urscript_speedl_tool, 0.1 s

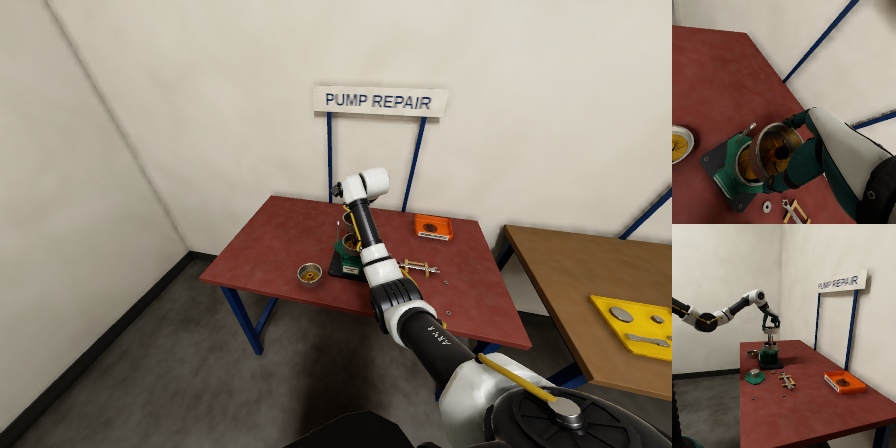R 69 483 641, 0 100 -1, -17 0 98, 90, tips 15 -6 124, 24 100 126, 6 98 125, -10 42 56, -22 42 51. Base. Camera 733, 0 62 78, 100 0 0

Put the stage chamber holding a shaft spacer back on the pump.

speedl(in_tool([0.004, 0.000, 0.039, 0.00, 0.00, 0.00]), a=5)
rq_move(55)
set_thumb([0.000, 0.000, 0.000])
set_index([0.000, 0.000, 0.000])
set_middle([0.000, 0.000, 0.000])
set_ring([0.000, 0.000, 0.000])
set_little([0.000, 0.000, 0.000])
set_base([0.000, 0.000, 0.00])
